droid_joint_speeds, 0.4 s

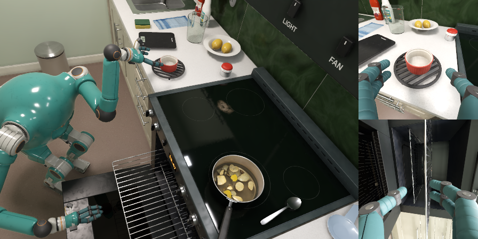R joints 24 49 16 110 110 -41 -65, 558 -282 542, 67 71 -22, 15 16 97, 41, tips 0 -30 145, 12 29 147, -12 29 146. L joints 139 -4 30 105 -96 -98 76, 531 341 1027, 43 79 -44, 87 -48 -1, 102, tips 0 60 146, 12 -59 147, -12 -59 147. Torso joints 126. Camera 975 -590 1764, -18 63 -75, 92 38 10

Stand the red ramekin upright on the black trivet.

[0.00, 0.00, 0.00, 0.00, 0.00, 0.00, 0.00, 0.67, 0.000, 0.000, 0.000, 0.000, 0.000, 0.000, 0.000, 0.000, 0.000, 0.11, -0.05, -0.09, -0.09, -0.13, -0.11, 0.01, 0.19, 0.000, 0.000, 0.000, 0.000, 0.000, 0.000, 0.000, 0.000, 0.000, 0.000]
